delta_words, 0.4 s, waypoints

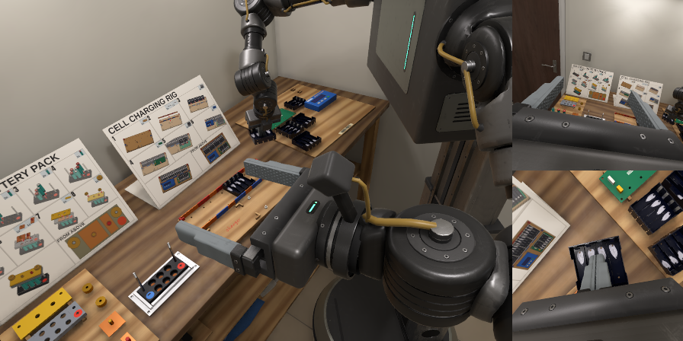R -47 654 1014, -13 90 42, 95 0 30, 0. L -60 254 268, -85 7 53, 53 5 84, 110. Base. Camera 759, -6 63 77, 99 10 0

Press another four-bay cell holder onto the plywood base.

R left 32 down 22 near 110 ccw 29 L right 0 B500500500
